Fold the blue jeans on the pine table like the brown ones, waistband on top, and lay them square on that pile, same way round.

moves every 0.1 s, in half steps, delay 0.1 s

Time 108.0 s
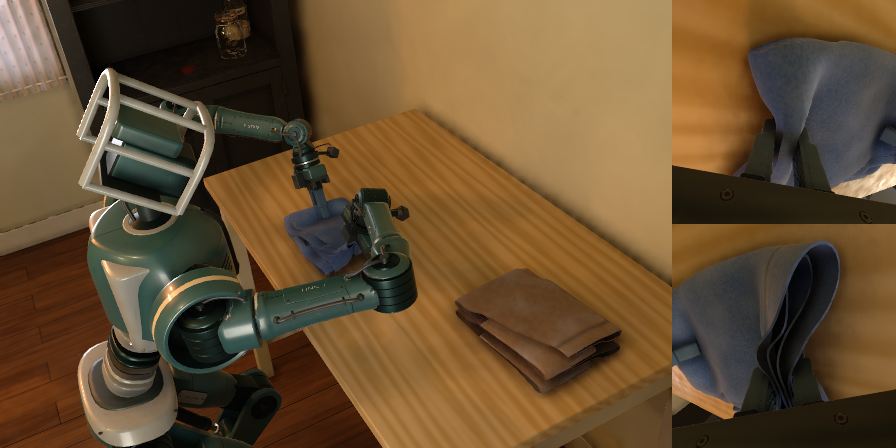C536 R483757576478586546542551425014e499701476 L463760612519589460543455422017e379699645

R501488497503502501500 L499484503495500498500
R501480497505502502490 L499478503493500498500
R503476497508500503500 L499474503492500497500
R503474497508498503500 L499474503492500497500
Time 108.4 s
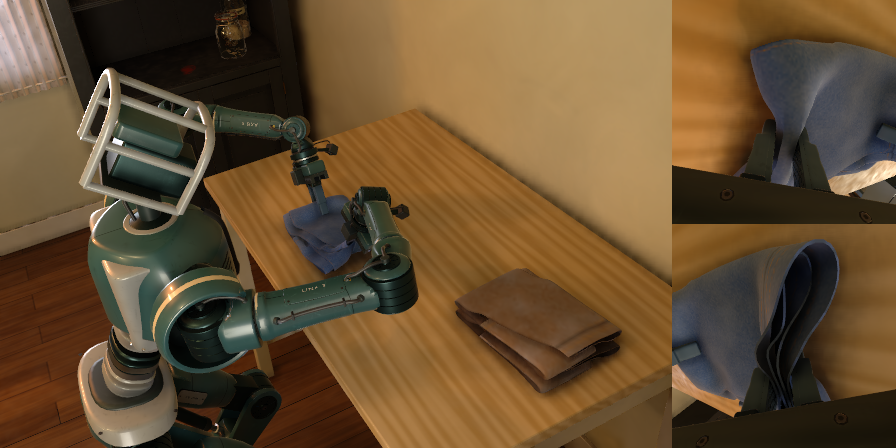C536 R483754576477584549540554426012e499700474 L462756612521587456542451423017e377699645

R503474497506500504500 L499474503492500497500
R503474497508500503500 L500472504492500495500
R503472497508500503500 L500472504492500495500
R503474497508500503500 L498472505492500497500
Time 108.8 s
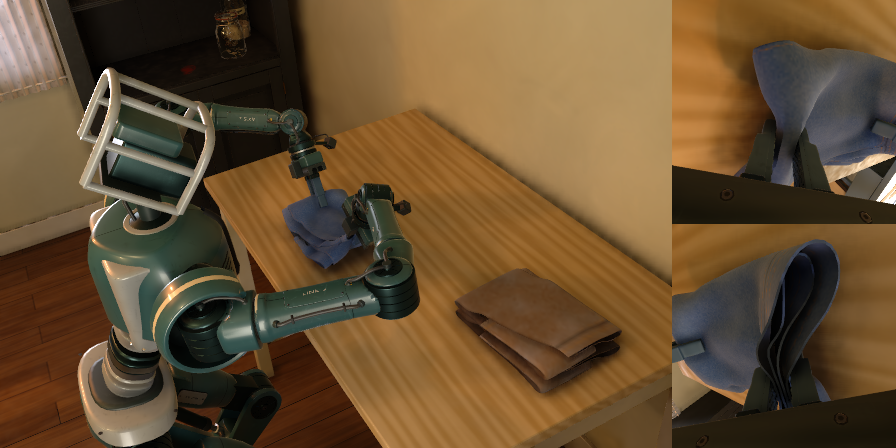C536 R483749576475581553539558429012e500701472 L462751612523584451540446426017e376699645

R505472496507500502500 L498472505492500497500
R505474496507500502500 L498472505492498497500
R504474494506500504500 L498474505492498497500
R504478494505500502500 L498478507492500497500
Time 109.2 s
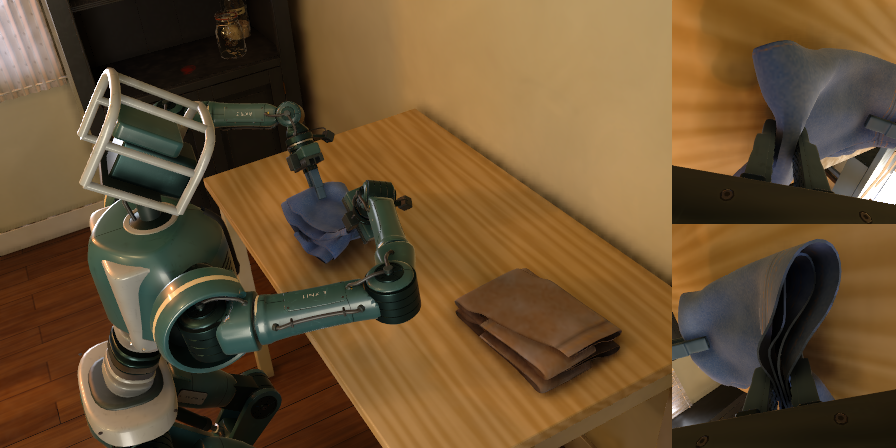C536 R483744576473577558538564433012e500701469 L462745612526580445539440430017e373699645

R504482494504500500500 L498482507495500498500
R505488496503500501500 L498486505497500499500
L498492505
hold
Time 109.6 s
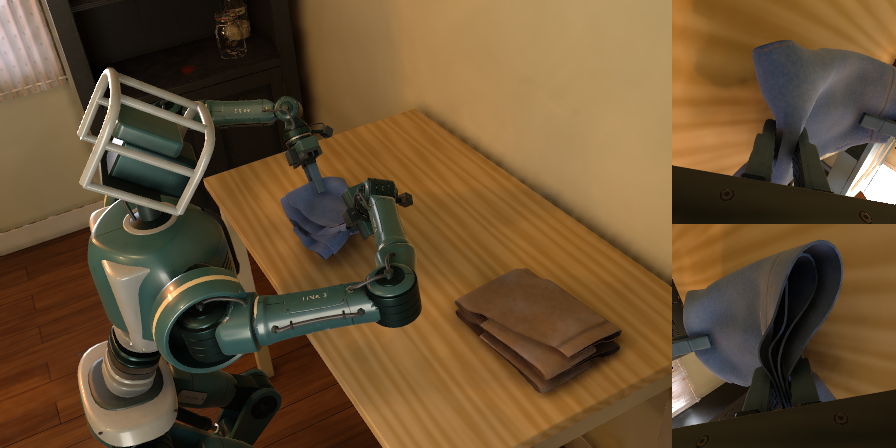C536 R483741576471575560537566435012e500701468 L462742612527577442537436432017e373699645

hold
hold
R504496494
R509490495 L501490504498498501500
R513482495 L506482504
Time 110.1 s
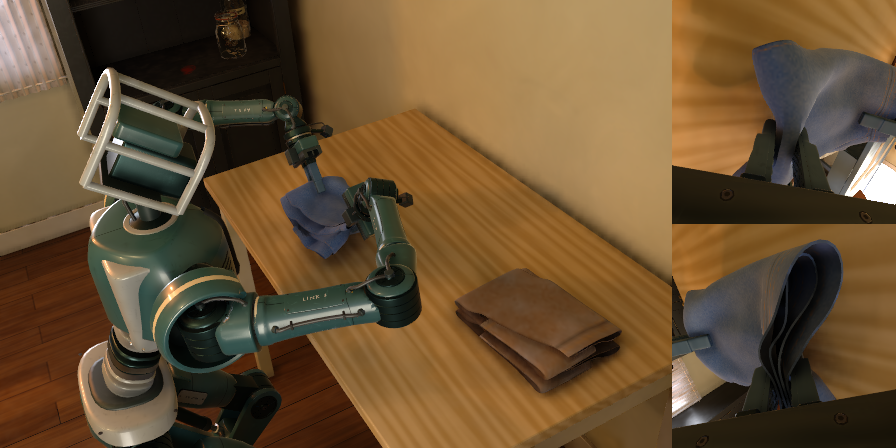C536 R483740576471575560537566435012e500701468 L462742612527577442537436433017e373699645

R517476493 L511476502500498500500
R519470495 L513472501
R519466495 L515468501
R520468496 L515468501
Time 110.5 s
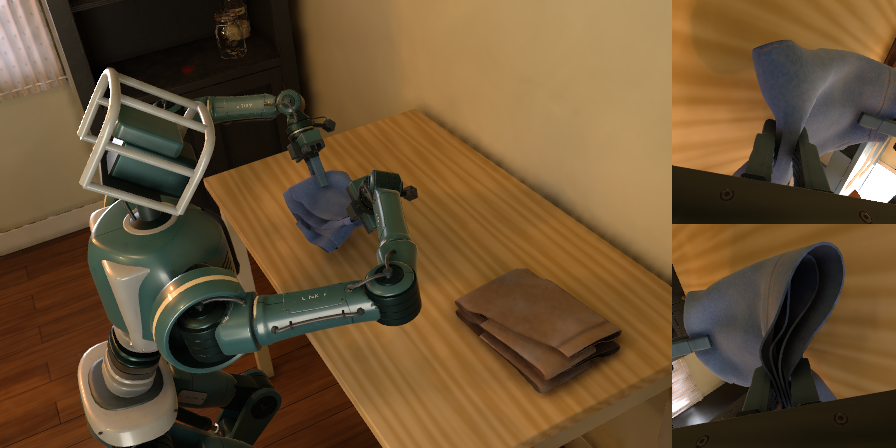C536 R486735575471575560537566435012e500699467 L466736612528577442538436433017e376697645

R520468496 L515468501
R518466497499500498500 L515468501503500501500
R518466495 L514466499e518478495
R518468495 L516468498
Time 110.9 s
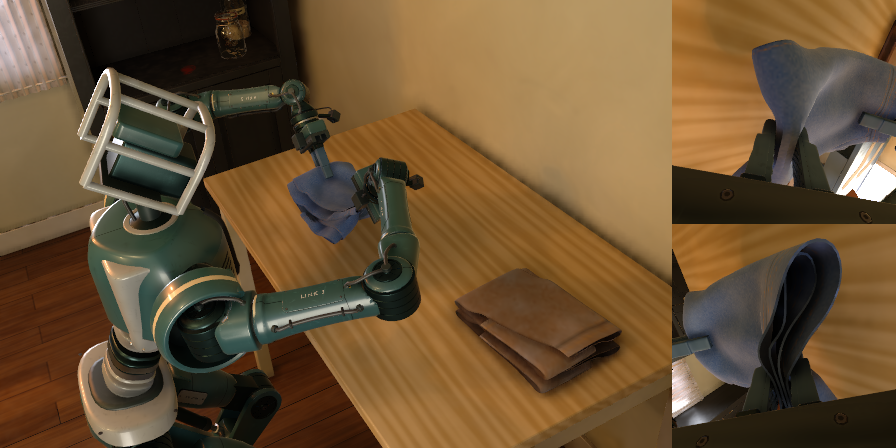C536 R489728575472575559537566434012e499696468 L469730611527578443538437432017e380694644

R516472496 L514472499
R512478498 L509480501
R506486498 L504488500
hold
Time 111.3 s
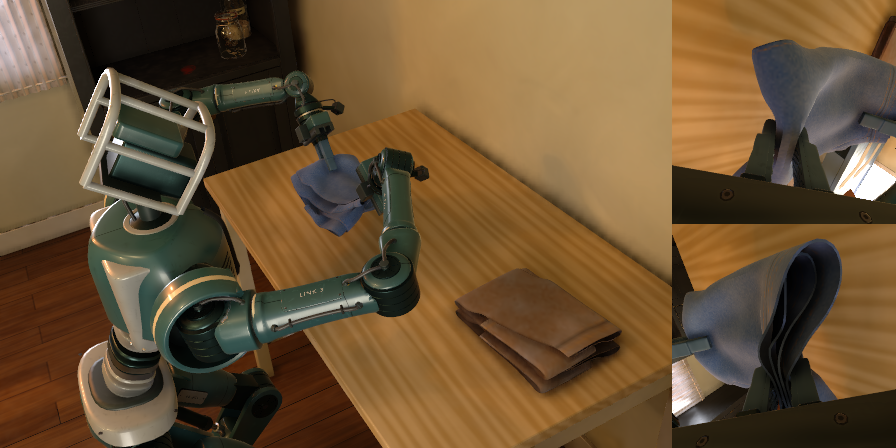C536 R492724575472575559537565434012e499695468 L471726611527578443538437432017e383692644

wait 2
R502498499
hold
B500499500
B502495500
B504490500
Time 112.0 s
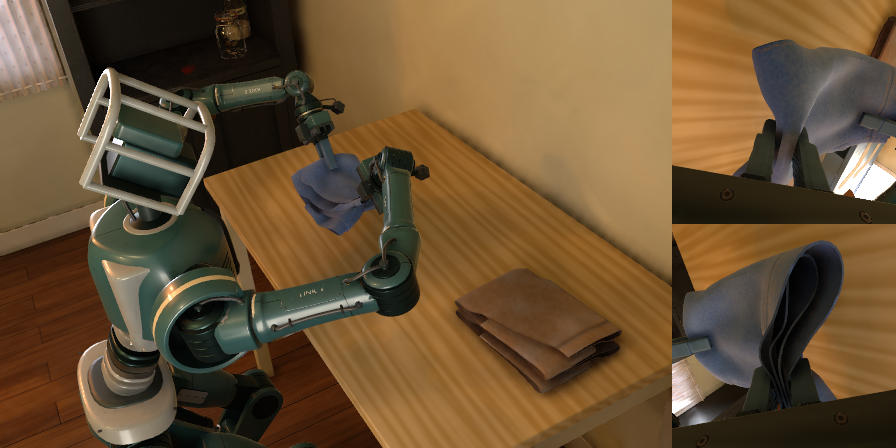C536 R492724575472575559537565434012e499695468 L472726611527578443538437432017e383692644

L500498500 B506485500
B507481500
B509477500
B511473500
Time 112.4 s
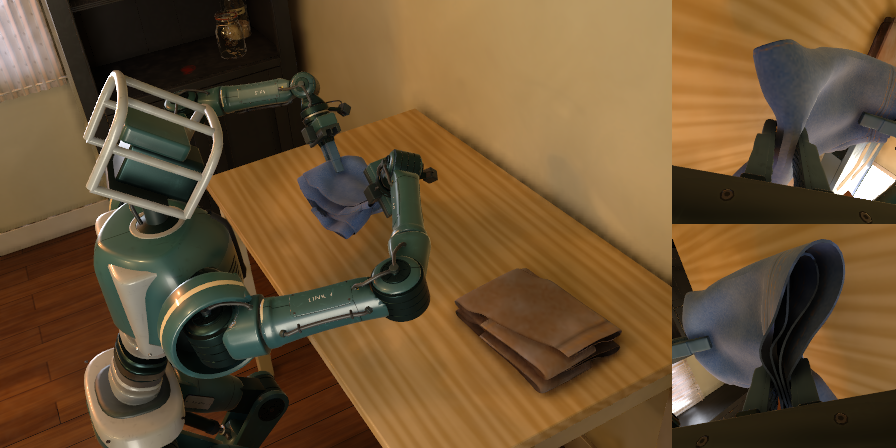C536 R497724569472575559537565434012e506695462 L477726605527578443538437432017e389692637

B512470500
B513467500
B513465500
B514464500
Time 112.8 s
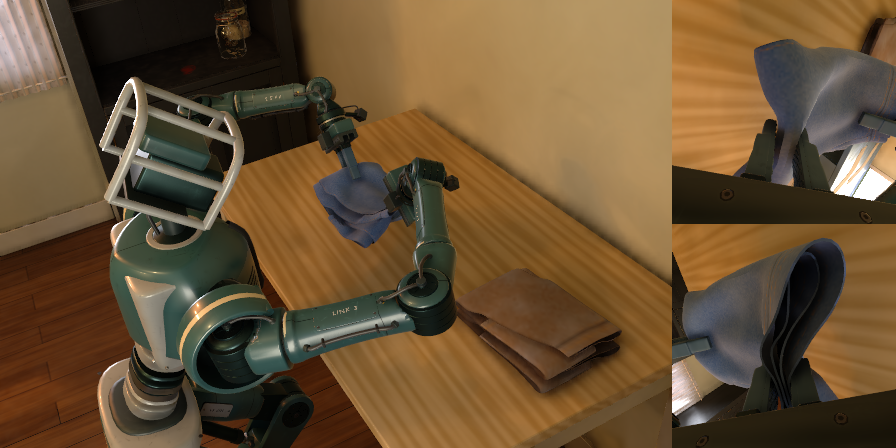C536 R508724559472575559537565434012e517695451 L488726595527578443538437432017e400692627

B514463500
B514463500
B514465500
B514466500
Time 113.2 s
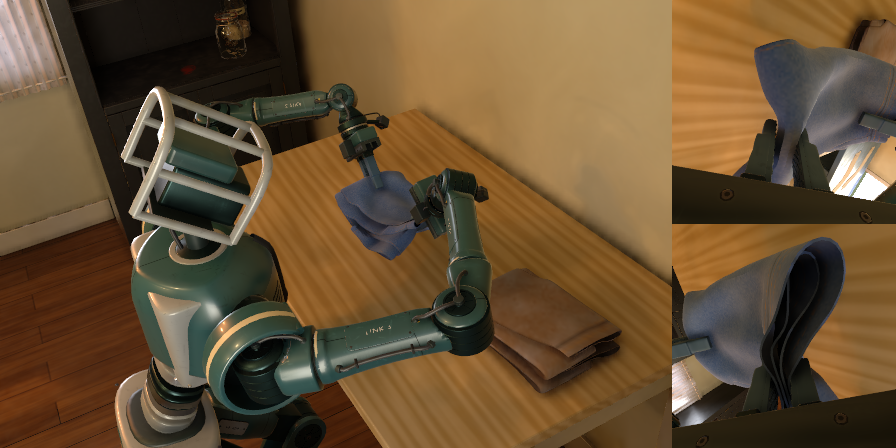C536 R521724547472575559537566434012e529695439 L500726583527578443538437432017e413692615

B513468500
B511471500
B509475500
B508479500
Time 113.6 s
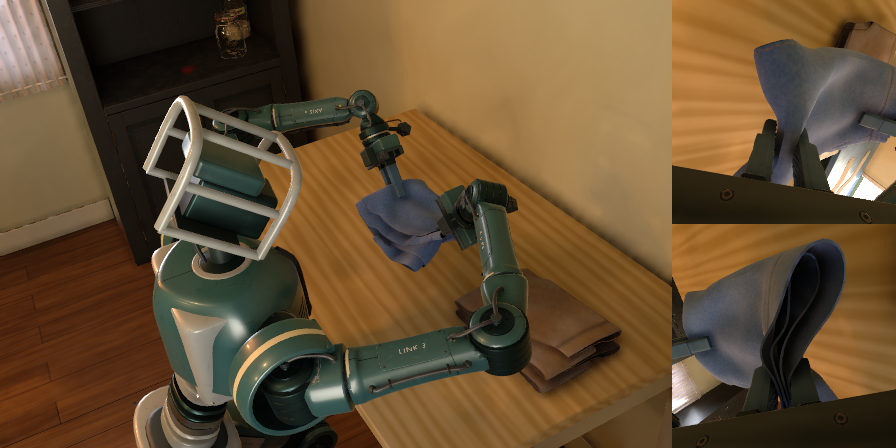C536 R530724538472575559537566434012e537695432 L510726574527578443538437432017e421692607

B507483500
B505487500
B503492500
hold
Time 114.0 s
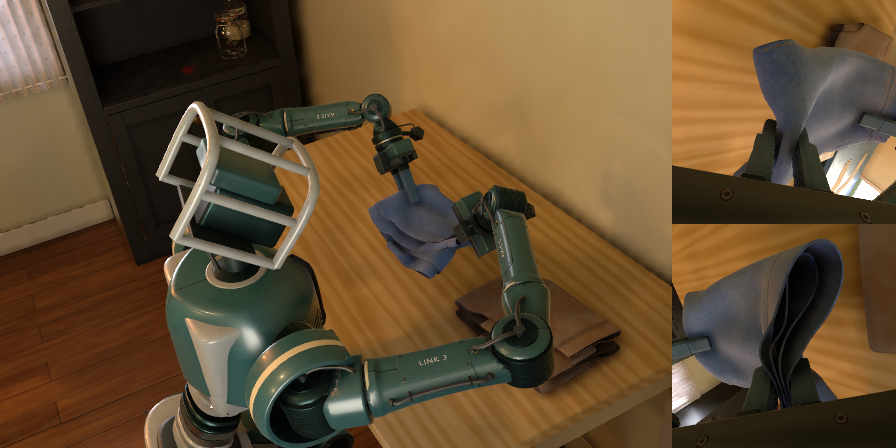C536 R537724532472575559537566434012e544695426 L516726568527578443538437432017e428692601

hold
hold
hold
R501500497 L501500497
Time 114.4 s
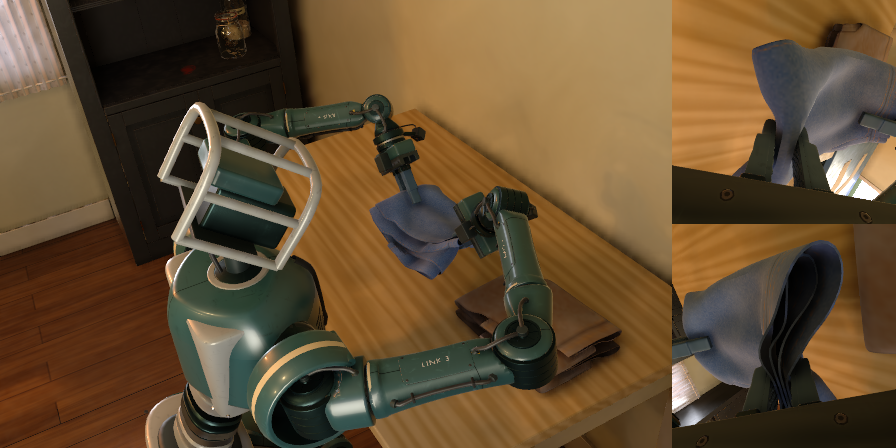C536 R537724532472575559537566434012e544695426 L516726568527578443538437432017e427692601

R509500490 L509500490
R520500479 L518500480
R529500469 L526500468
R533502464 L532502462
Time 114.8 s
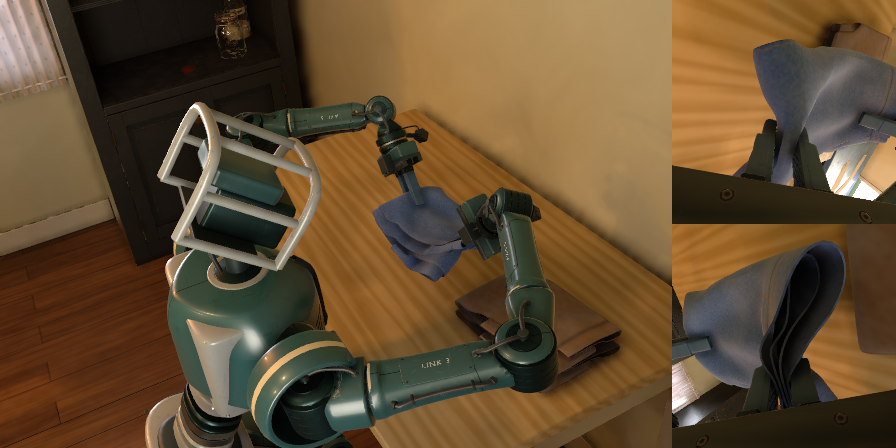C536 R539724529472575559537566434012e544696422 L519726565527578443538437432017e431691600

R541502456 L539502457
R546502452 L544500453500498500500
R547500450500498500500 L544502448
R546502448 L544502448
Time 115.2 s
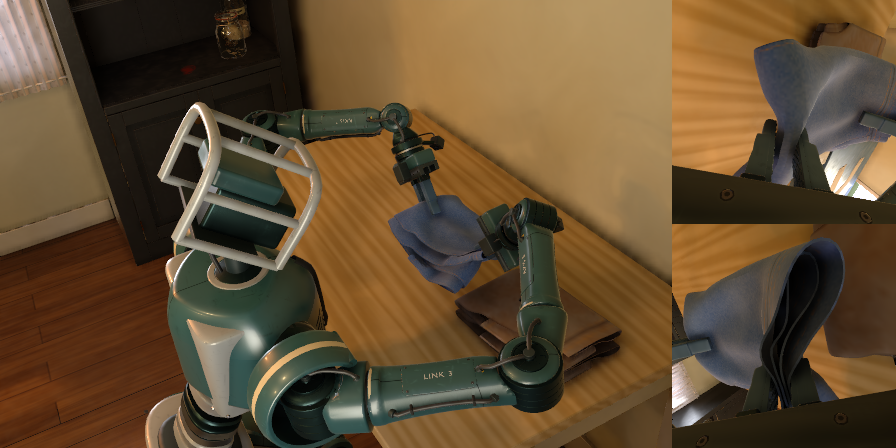C536 R549725520472575559537566434012e544698415 L528727555527578444539437432017e441690598

R549502449 L544502448
R549502449502500499500 L546502448498498501500e551486476
R547502450 L547502450
R547502450499498498500 L545500450
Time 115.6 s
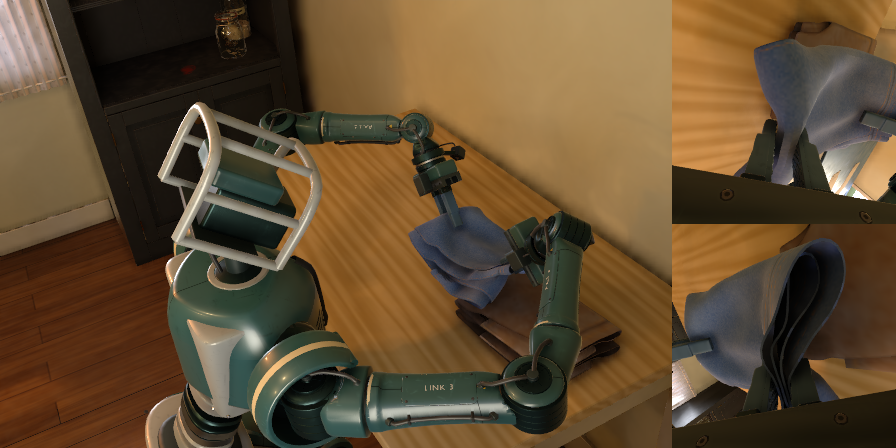C536 R559726508472575560538566435012e543700408 L538728544527578443539437433017e452687593

R547502450 L545502450
R547502450 L544502448
R549502449502500499500 L544502448498498501500
R548502451 L545502450
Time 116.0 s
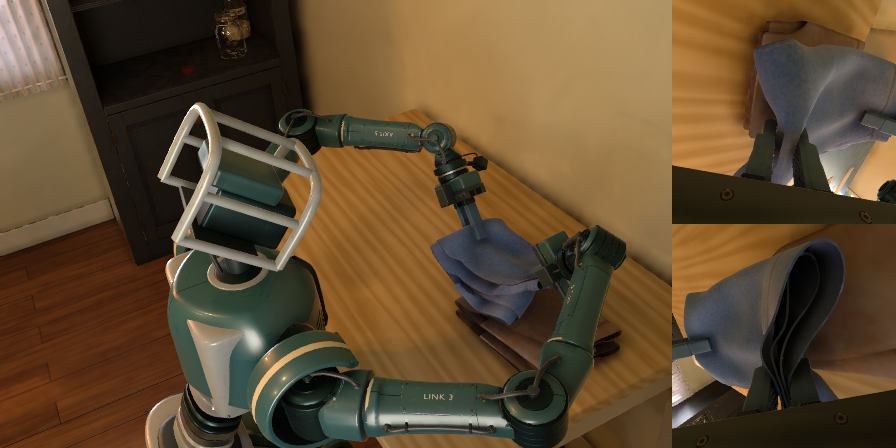C536 R569726497472576559539565435012e543701403 L548728532527578443539437433017e463687586

R543502455 L542502454
R536502460 L536500460
R528502468 L527500470500498500500
R523500476 L521500477
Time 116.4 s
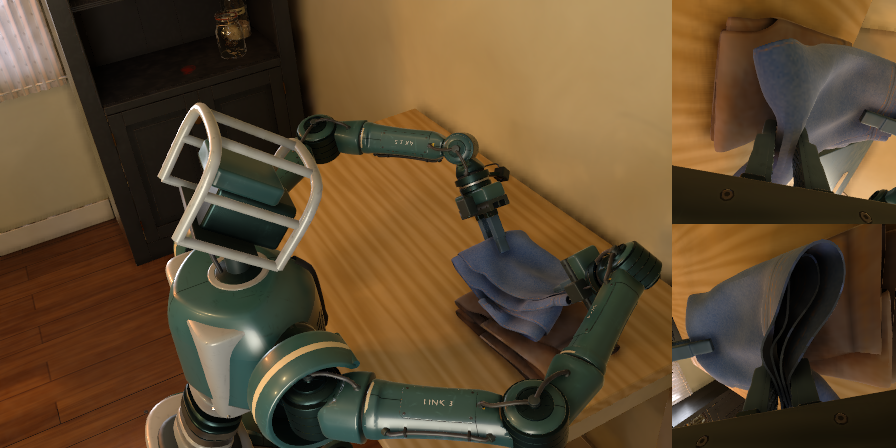C536 R578727488472575559539566435012e542702402 L556729523527578443540437433017e472687578

R514500486 L512500487
hold
hold
hold
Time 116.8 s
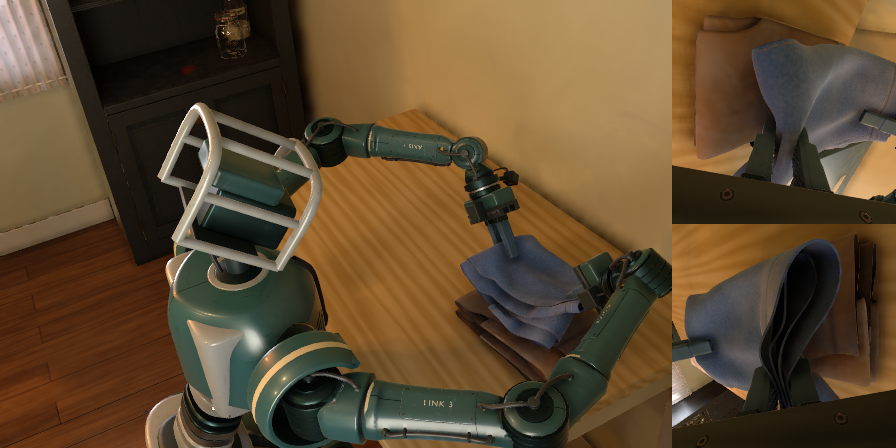C536 R580727485472575559539565435012e542702402 L559729520527578444541437433017e473687577

hold
hold
hold
R500496500
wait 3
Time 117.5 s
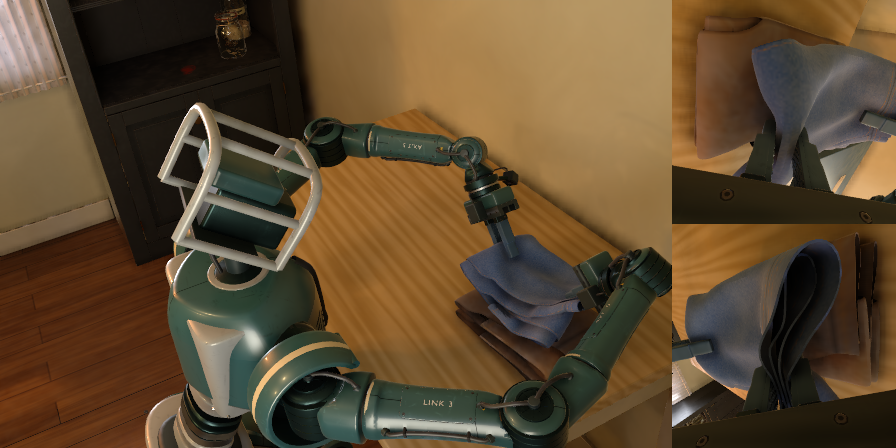C536 R580727485472575559539565435012e542702402 L559729520527578444541437433017e473687577

hold
R500500500
R500502500499498498500 L500502500501500502500
R500506500 L500506500
R500510500497498497500 L500512500503502503500
R500514500 L498514501503500503500
R500514500497500497500 L498514501505500502500
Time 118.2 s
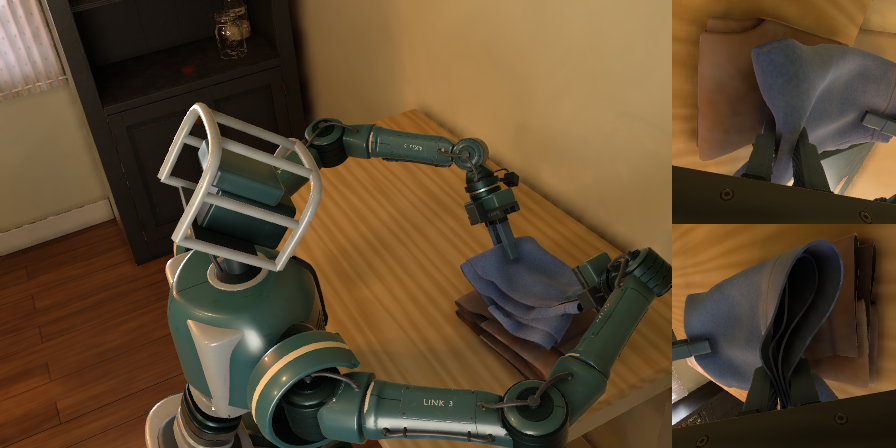C536 R580729485473577557541563434012e542702402 L559731520526579445541440432017e474687576

R500516500495500498500e501494502 L498516501506500504500
R500516500495498498500 L500516500506500504500
R500516500494498496500 L501516502506498504500
R500516500494500496500 L499516503505498502500
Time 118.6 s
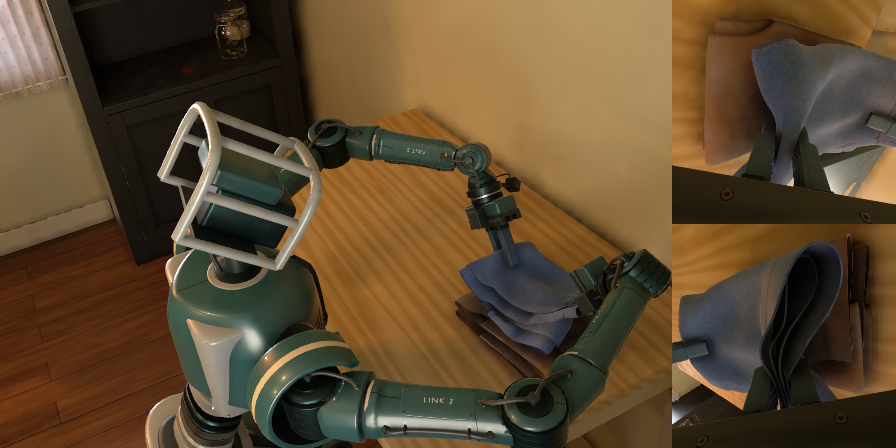C536 R580733485474580555542560432012e543702403 L559735521524582448543443429017e476687574

R500516500495500498500 L498516501505500502500
R500516500495500498500 L498516501506500504500
R502518499494500496500 L500518500506500504500
R500516500 L500516500506500504500
